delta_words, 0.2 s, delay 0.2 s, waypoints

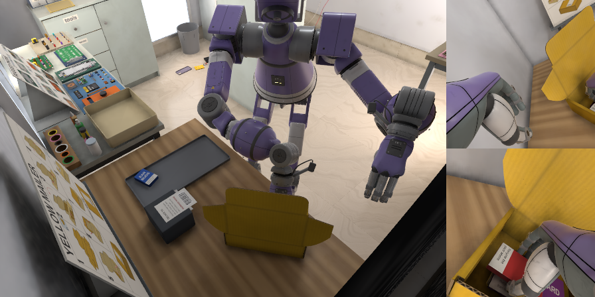R 116 844 494, 0 100 -2, -22 -2 -97, 45, tips 15 16 124, 21 77 126, 3 76 125, -12 76 122. L 317 635 458, -11 98 -17, 50 20 84, 30, tips 15 -24 124, 21 -70 125, 4 -69 125, -13 -70 121. Base. Camera 883, -6 71 70, 100 8 0

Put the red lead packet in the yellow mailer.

R right 0 tipaway 0 open 1t500499500i500501500m500501500r500501500 L right 0 open 1t500500499 B500500500
